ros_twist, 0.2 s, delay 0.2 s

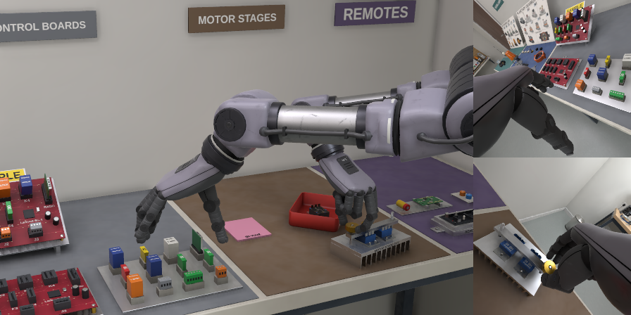R 363 -332 941, 1 0 -100, -83 56 0, 27, tips 15 26 124, 22 68 125, 5 67 125, -11 40 66, -27 37 59. L 622 -17 1036, 0 0 -100, -100 0 0, 96, tips 15 12 123, 26 -105 124, 5 -106 125, -16 -106 122, -40 -102 103. Base. Camera 385 926 1483, 16 -94 -32, -99 -17 2

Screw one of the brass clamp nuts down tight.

right_twist: {linear: {x: 0.000, y: 0.001, z: -0.005}, angular: {x: 0.00, y: 0.00, z: 0.00}}
right_gripper: {position: 0.006}
right_thumb: {thumb_x: 0.000, thumb_y: 0.005, thumb_z: 0.001}
right_index: {index_x: -0.001, index_y: -0.001, index_z: 0.001}
right_middle: {middle_x: 0.000, middle_y: 0.001, middle_z: 0.002}
right_ring: {ring_x: 0.000, ring_y: 0.000, ring_z: 0.000}
right_little: {little_x: 0.000, little_y: 0.000, little_z: 0.000}
left_twist: {linear: {x: 0.000, y: 0.000, z: 0.000}, angular: {x: 0.00, y: 0.00, z: 0.00}}
left_gripper: {position: 0.096}
left_thumb: {thumb_x: 0.000, thumb_y: 0.000, thumb_z: 0.000}
left_index: {index_x: 0.000, index_y: 0.000, index_z: 0.000}
left_middle: {middle_x: 0.000, middle_y: 0.000, middle_z: 0.000}
left_ring: {ring_x: 0.000, ring_y: 0.000, ring_z: 0.000}
left_little: {little_x: 0.000, little_y: 0.000, little_z: 0.000}
cmd_vel: {linear: {x: 0.000, y: 0.000}, angular: {z: 0.00}}
